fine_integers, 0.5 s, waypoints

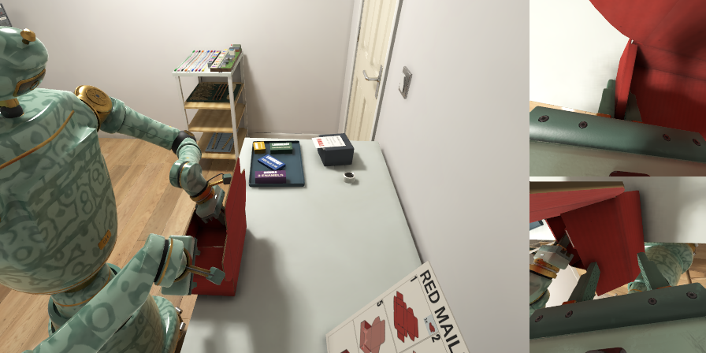R 453 -124 956, -2 55 -83, 3 -83 -55, 59. L 485 117 860, 51 1 -86, 2 -100 0, 9. Base. Camera 678 -559 1552, -10 80 -60, 99 10 -3
45332,-12438,95568,-25544,-469,168,5912,48516,11656,85983,-30267,-373,-8347,919,0,0,0

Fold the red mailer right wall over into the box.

45599,-10187,92286,-27582,-423,-23,5930,48718,11730,85031,-30156,-236,-8593,723,-4,-2,1
